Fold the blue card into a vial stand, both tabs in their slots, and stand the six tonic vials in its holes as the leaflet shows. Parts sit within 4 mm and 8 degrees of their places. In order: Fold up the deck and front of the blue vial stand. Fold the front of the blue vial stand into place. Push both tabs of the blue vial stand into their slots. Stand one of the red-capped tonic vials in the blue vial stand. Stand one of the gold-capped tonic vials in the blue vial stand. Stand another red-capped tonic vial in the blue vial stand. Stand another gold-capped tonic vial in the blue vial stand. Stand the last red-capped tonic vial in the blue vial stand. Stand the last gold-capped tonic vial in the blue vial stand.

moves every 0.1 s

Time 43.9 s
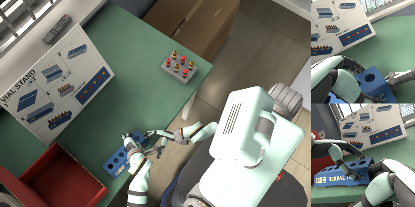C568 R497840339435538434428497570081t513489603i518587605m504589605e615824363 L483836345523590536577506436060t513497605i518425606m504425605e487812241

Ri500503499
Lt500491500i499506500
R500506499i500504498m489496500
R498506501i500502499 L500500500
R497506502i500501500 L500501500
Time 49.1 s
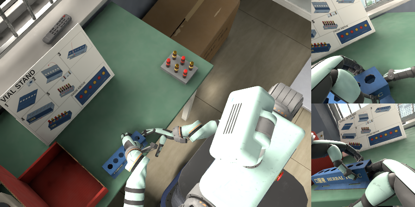C568 R496840341434537435429497570081t513489603i518589604m503591605e614824364 L482836346527591532577499436049t513491604i517430605m504429605e485811243

Rm491492501 Lt501488499i500509500
R499506497 Lt501494500i500506500m500504500
Lt500495500i500505500
Lt500497500i500503500m500503500
Lt500498500i500502500m500502500
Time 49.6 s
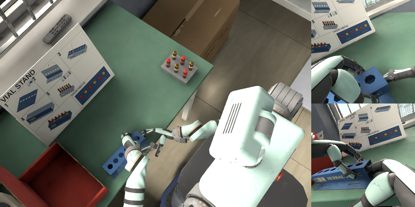C568 R496840341434538435429497570081t513489603i518589604m503590605e614824364 L482836346527591532577499436048t513491604i517431605m503430605e485811243

Rm491492501 Lt500498500
Lt500498500i500501500m500502500
Lt501495500i500504500
Lt501491500i500506500m500504500
Lt501486499i500509499m500506499
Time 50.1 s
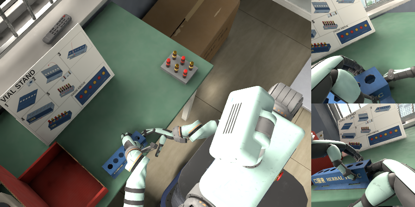C568 R496840341434538435429497570081t513489603i518589604m503591605e614824364 L482836346527591532577499436051t513493604i517430606m503429605e485811243

Rm491491501 L500500500
Rm491491502 L500501500501500501500t501488499
L500501500502500502500t500493500i500505500m500503500
L500501500502501502500t500496500i500503500
L501501500t500497500i500501500m500501500
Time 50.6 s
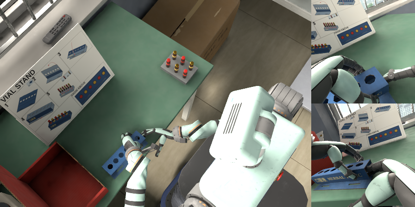C568 R496840341434538435429497570081t513489603i518589604m503591605e614824364 L482837346525591534576503436048t513491605i518431605m503431605e486811242

L501501500501500501500t500498500
Rm492490501 L500501500i500501500
hold
Lt501494500i500503500
Lt501491500i500506500m501503500
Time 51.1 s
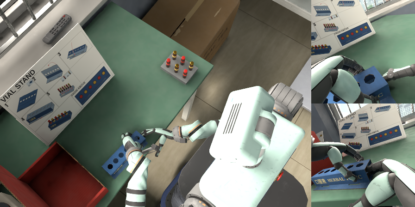C568 R496840341434538435429497570081t513489603i518589604m503590605e614824364 L482837346524591535576504436051t513493604i518430605m503430605e487812242

Lt501490500
hold
Rm492490502 L500500499501500501500t501492500i500504500
L501501499t501494500
L501501500501500501500t501496500i499503500m500502500e500499498
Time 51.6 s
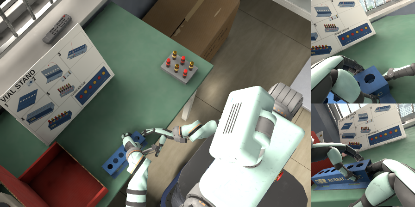C568 R496840341434538435429497570081t513489603i518589604m503590605e614824364 L482837346523591535576505436048t513491605i518430605m504430605e487812242

Rm492489501 L500501500502500501500i499503500e500499498
L500502499502500501500
L500502499501500501500i500504500
Lm499503499
hold
Rm492489502
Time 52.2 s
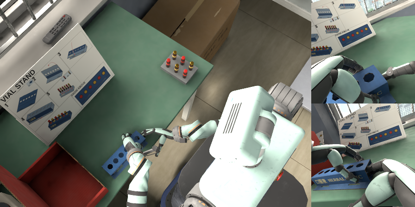C568 R496840341434538435429497570081t513489603i518589604m504590605e613824364 L482838346522590537576508436049t514492605i518430606m503430605e488812240

hold
Lt500497500i500503500m500501500
Lt500499500i500501500m500501500
Lt500501500i500499500m500499500
hold
L500500499
hold
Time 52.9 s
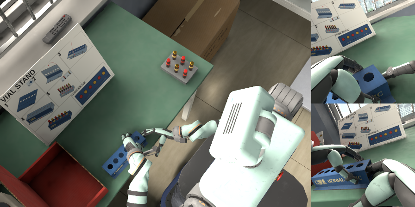C568 R496840341434538435429497570081t513489603i518589604m504590605e614824364 L482838346522590537576508436053t514494605i518429605m503429605e488812240

Lt499499500i500499500
L500500500t499495500i500503500m500502500
Lt499491500i500506500m500503500
Rm492488502 Lt500487499i500508499m500504499
Lt500489500i500506500m500504500
Lt500491500i500505500
Lt500493500i500503500m500502500
Rm492488501 Lt500495500
Li500502500
R500504497498499497500 Lt500496500
R502500498499499499500 Lt500495500
R504497500499500500500 L500500499t500494500i500503500
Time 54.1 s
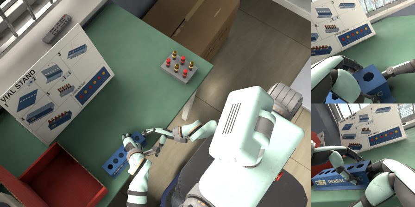C568 R496840341434537435429496570081t513489603i517589604m501586606e614824364 L482839346522590537576508436052t514494605i518430605m503430605e488812240

R505497502499500499500 Lt500493500
R507497504m494494500
R509496508m496497500
R512494512m497501500
R515489515m501505500
